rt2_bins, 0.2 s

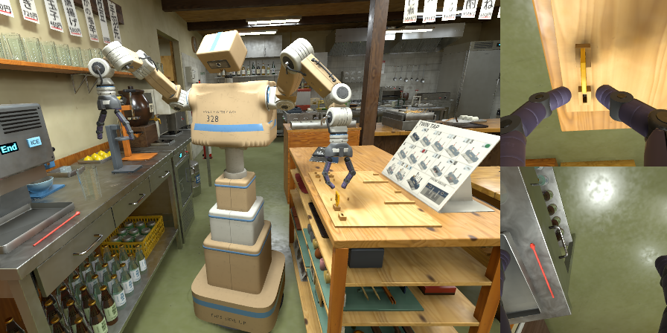R 489 -282 1140, 0 0 -100, 0 100 0, 126, tips 0 -74 146, 0 74 147. L 356 520 955, 17 5 -98, -24 97 0, 21, tips 0 19 146, 0 -19 147. Base. Camera 1240 477 1296, -91 -29 -30, -29 96 -4

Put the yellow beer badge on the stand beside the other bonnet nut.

0 128 128 128 128 128 128 0 128 128 128 128 128 128 128 128 125 128 128 128 211 128 128 128 128 128 128 128 128 128
